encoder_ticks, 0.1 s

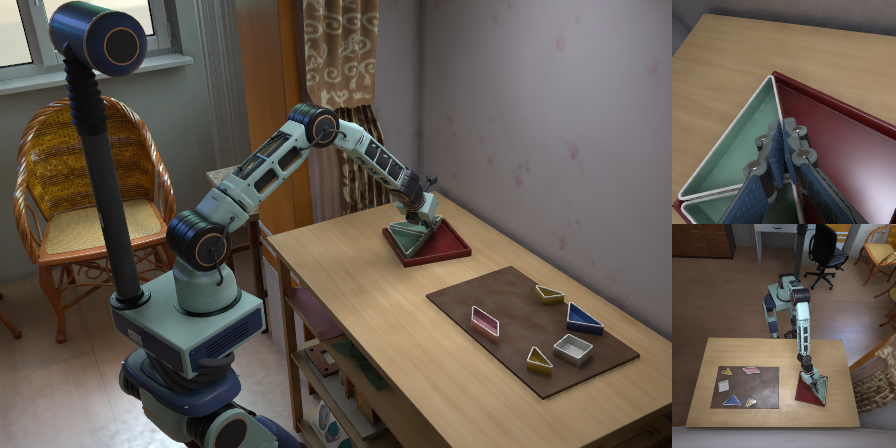R joints 10 56 -3 81 -102 -17 -93, 784 -81 48, 65 13 -75, 19 -98 -1, 2. Torso joints 338. Base. Camera -702 -1068 1009, 65 60 -47, 66 -75 -5
2160,2682,2014,2966,887,1849,994,2,338,0,0,2048

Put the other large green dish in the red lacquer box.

2168,2690,2026,2964,900,1855,974,0,338,0,0,2048
